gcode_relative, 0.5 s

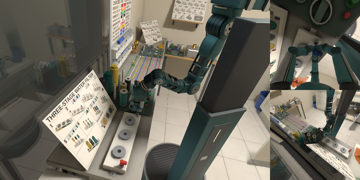R 85 379 86, 1 4 -100, -53 -85 -4, 8, tips 0 -11 149, 11 6 149, -12 7 149. Base. Camera -564 664 697, 77 -30 -56, -31 -95 9

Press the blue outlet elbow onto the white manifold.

G91 G1 X0.0 Y-0.8 Z-6.1 A-0.4 B-0.3 C0.1 S46.1
M100 (index) 0.0 0.0 1.0
